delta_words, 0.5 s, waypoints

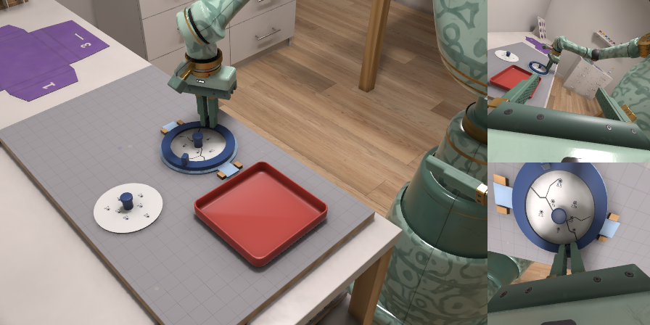R -78 624 840, 1 100 0, -95 1 31, 9. L 280 409 513, -62 7 78, 72 -33 61, 110. Camera 671, -1 66 75, 100 1 0

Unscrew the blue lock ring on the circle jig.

R left 3 down 1 away 1 ccw 2 open 20 L left 1
